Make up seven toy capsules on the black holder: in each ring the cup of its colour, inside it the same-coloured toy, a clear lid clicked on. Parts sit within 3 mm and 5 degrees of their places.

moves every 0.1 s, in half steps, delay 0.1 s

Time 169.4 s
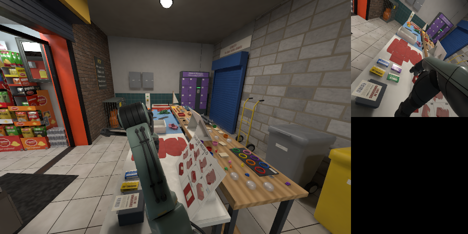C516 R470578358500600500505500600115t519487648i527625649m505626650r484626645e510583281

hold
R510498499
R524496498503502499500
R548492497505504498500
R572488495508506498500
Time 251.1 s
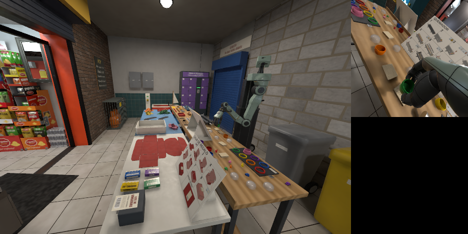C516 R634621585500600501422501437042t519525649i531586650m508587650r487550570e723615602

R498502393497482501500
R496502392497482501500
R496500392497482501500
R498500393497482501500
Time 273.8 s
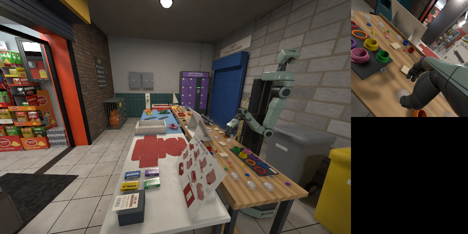C516 R641620519500600499405500469056t520518649i531593650m508594650r487549580e736616529

R506502591503534499500
R506500584503532499500
R505500574502530501500
R503502557502522501500
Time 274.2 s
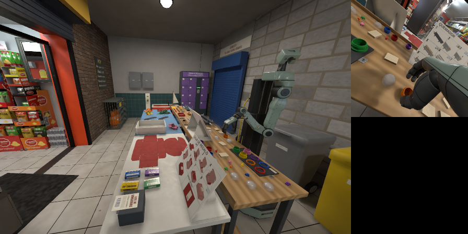C516 R642620538500600499400500493056t520518649i531593650m508594650r487549580e738616530

R503502536503514499500
R500500516
R500500504
hold
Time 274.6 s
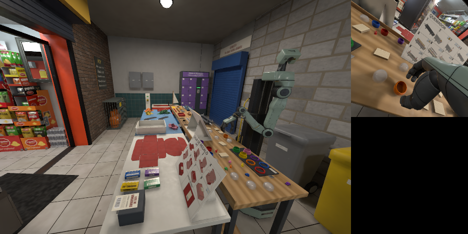C516 R642621542500600500400500499056t520518649i531593650m508594650r487549580e738616530

hold
R496512495
R493526492
R491538491
R493544492
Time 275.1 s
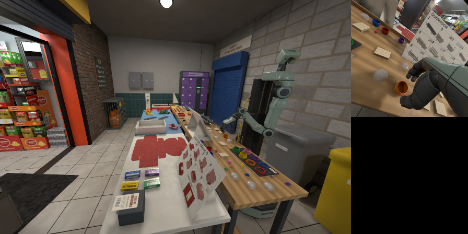C516 R641624541500600500400500499056t520518649i531593650m508594650r487549580e740616530

R497538494
R499528497
R502516501
hold
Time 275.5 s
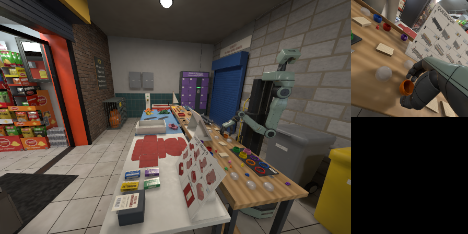C516 R640632540500600500400500499056t520518649i531593650m508594650r487549580e744616529

hold
R500498500500502500500t500502500i500497500m500498500
Rt500506500i500494500m500495500
hold
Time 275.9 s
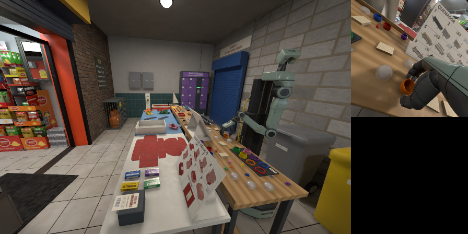C516 R640632540500600500400500500054t520519649i531592650m508593650r487549580e744616529

Ri500494500m500495500
Rt500504500i500494500m500495500
Ri500494500m500495500
Rt499500500i499498500m500499500
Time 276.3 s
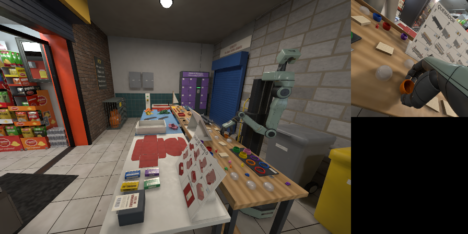C516 R640632540500600500400500500043t520523649i531585650m508587650r487549580e744616529

Rt500504499i499498499m500499499r500500499
Rt501507499i499497499m500498499r500500496
hold
Rt501508499i500496499m500497499r500500496
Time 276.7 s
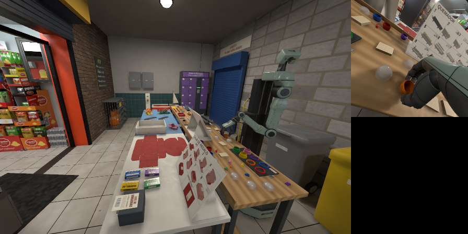C516 R640632540500600500400500500042t520524649i531584650m508586650r487549577e744616529

Rr500500497
Rt500507499r500500497
R500498500r500500497
R499484497r500501497
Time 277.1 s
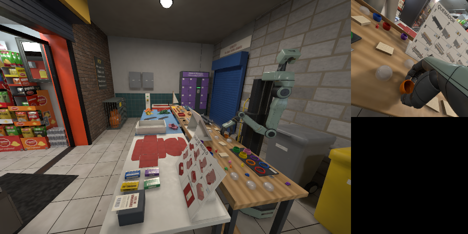C516 R640632540500600500400500500042t519524649i531584650m508586649r487549573e744616529

R499466493500498500500
R499452474500490500500
R499448449500484500500t501507499r500501498
R497464423500478500500
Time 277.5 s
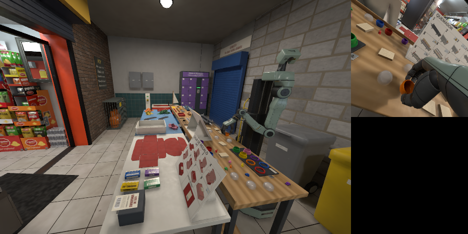C516 R640622534500600500400500493042t519524649i531584650m508586649r487550571e739616530

R499486403498470499500
R499496396498468499500
R499498396498468499500
R499500396498468499500
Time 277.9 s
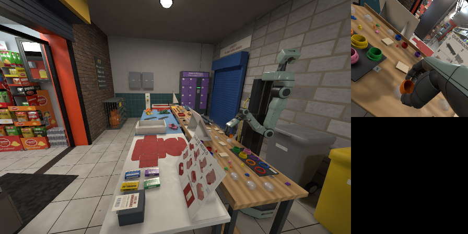C516 R640620512500600501404500471042t520524649i531584650m508586649r487551569e735616528

R499502396497468501500
R499500396497468501500
R499500396498468499500
R499500396498468499500
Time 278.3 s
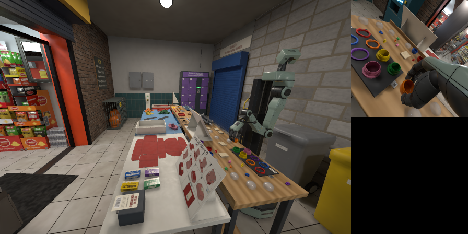C516 R641621489500600501414501449042t520524649i531584650m508586649r487551569e730615525

R497500395497468501500
R497500395497468501500
R499500396497468501500
R499500396497468501500
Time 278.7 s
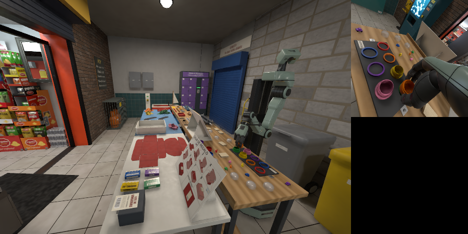C516 R641620466500600501429501429042t520524649i531584650m508586649r487551569e723613518

R497500395497468501500
R497500395498470499500
R498500398498470499500
R499504408497472501500
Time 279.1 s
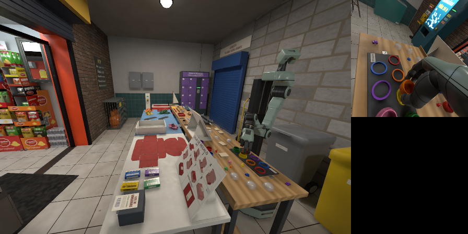C516 R641621443500600501448501415042t520524649i531584650m508586649r487551569e714609509

R498512426497476501500
R499528456497486501500
R499542486
R501540498
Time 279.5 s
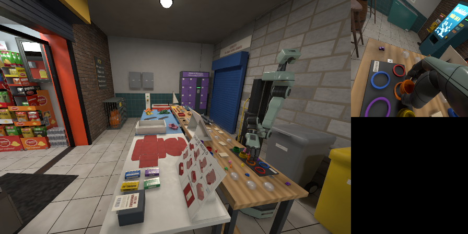C516 R641626433500600501458501409042t520524649i531584650m508586649r487551569e712608505

R500528500
R500514500
hold
R497504501
